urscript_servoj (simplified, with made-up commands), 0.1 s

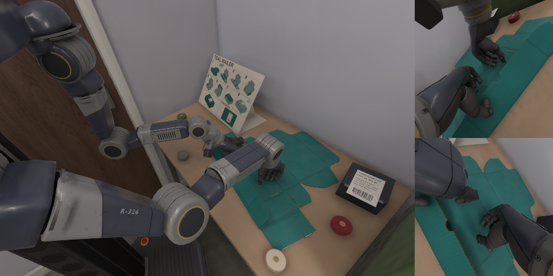R joints -16 47 -23 32 25 -57 -13, 563 36 23, -23 -14 -96, 74 62 -26, 25, tips 15 27 125, 21 68 126, 4 67 126, -13 67 122, -28 69 109. L joints -12 2 4 87 5 -48 -7, 493 124 41, 10 -3 -100, -97 22 -10, 26, tips 17 -19 106, 16 -76 107, 6 -43 74, -10 -40 66, -21 -39 59. Torso joints 676. Base. Camera 330 -366 649, 9 74 -66, 97 -22 -12
right: servoj([-0.2726, 0.8146, -0.4051, 0.5670, 0.4289, -0.9909, -0.2348])
right: rq_move(188)
right: set_thumb([0.015, 0.027, 0.125])
right: set_index([0.021, 0.068, 0.126])
right: set_middle([0.004, 0.067, 0.126])
right: set_ring([-0.013, 0.067, 0.122])
right: set_little([-0.028, 0.069, 0.109])
left: servoj([-0.2096, 0.0432, 0.0743, 1.5250, 0.0825, -0.8303, -0.1191])
left: rq_move(185)
left: set_thumb([0.017, -0.019, 0.106])
left: set_index([0.016, -0.076, 0.107])
left: set_middle([0.006, -0.043, 0.074])
left: set_ring([-0.010, -0.040, 0.066])
left: set_little([-0.021, -0.039, 0.059])
set_torso([0.676])
set_base([0.000, 0.000, 0.0000])

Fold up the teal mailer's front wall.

right: servoj([-0.2944, 0.8331, -0.4015, 0.4663, 0.4444, -0.9626, -0.2558])
right: rq_move(134)
right: set_thumb([0.015, 0.028, 0.125])
right: set_index([0.023, 0.091, 0.127])
right: set_middle([0.003, 0.085, 0.131])
left: servoj([-0.1997, 0.0537, 0.0826, 1.4950, 0.0983, -0.8051, -0.1474])
left: rq_move(183)
left: set_thumb([0.015, -0.018, 0.105])
left: set_index([0.016, -0.077, 0.107])
left: set_middle([0.006, -0.043, 0.075])
set_torso([0.674])
set_base([0.000, 0.000, 0.0004])
